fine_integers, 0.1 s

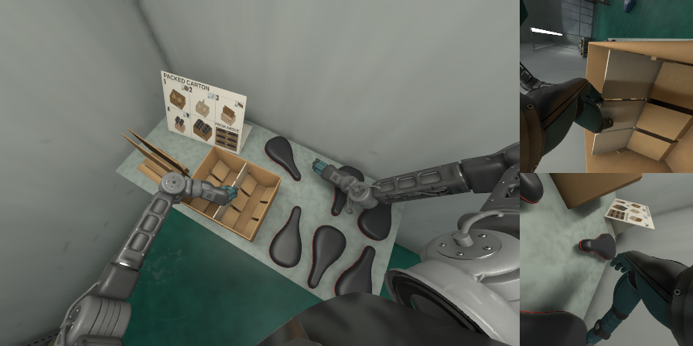R 329 -451 122, 31 -54 -78, 87 50 0, 96, tips 15 -26 115, 21 120 115, 4 120 117, -13 121 113. L 455 -44 177, 22 -67 -71, 93 36 -5, 1, tips 14 -38 124, 21 -55 125, 2 -52 127, -10 -40 66. Base. Head -30 68. Camera 209 -29 896, 32 -19 -93, -50 -86 0
32875,-45085,12170,12646,21842,-4393,9600,1532,-2614,11466,2104,11977,11527,387,12005,11682,-1255,12080,11289,45477,-4379,17696,13650,20401,-6161,69,1449,-3771,12402,2086,-5463,12520,205,-5218,12684,-987,-4042,6584,0,0,0,-5282,11856

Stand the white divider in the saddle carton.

32863,-45088,12176,12646,21843,-4394,9600,1551,-2674,11489,2096,11975,11594,387,12054,11670,-1264,12080,11251,45288,-4100,18248,13655,20407,-6158,253,1455,-3581,12399,2032,-5658,12518,158,-5421,12689,-988,-4039,6513,-1,-1,0,-5309,11856
